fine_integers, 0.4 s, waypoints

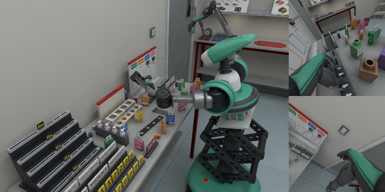R 444 -399 1237, 0 0 -100, 100 0 0, 96, tips 15 -12 123, 21 106 124, 4 106 125, -13 107 122, -28 104 102. L 586 67 851, -32 -1 -95, -3 100 0, 17, tips 15 -24 124, 15 -69 125, 7 -44 72, -10 -40 63, -21 -39 57. Base. Camera -129 1293 1675, 47 -72 -51, -85 -52 -3
44371,-39907,123692,-22199,-22212,12,9600,1497,-1205,12306,2111,10564,12424,396,10632,12533,-1254,10667,12163,-2814,10435,10223,58617,6678,85149,467,-28107,33,1720,1491,-2436,12422,1514,-6943,12512,665,-4370,7152,-965,-4037,6349,-2090,-3900,5718,0,0,0

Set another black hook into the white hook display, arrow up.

44358,-39910,123689,-22201,-22213,9,9600,1492,-1200,12307,2113,10562,12425,393,10631,12533,-1256,10666,12164,-2816,10434,10224,58647,6674,85305,468,-28107,34,221,1788,-5275,11512,1914,-4143,11512,667,-4373,6683,-959,-4037,5883,-1990,-3900,5419,1,-14,-4
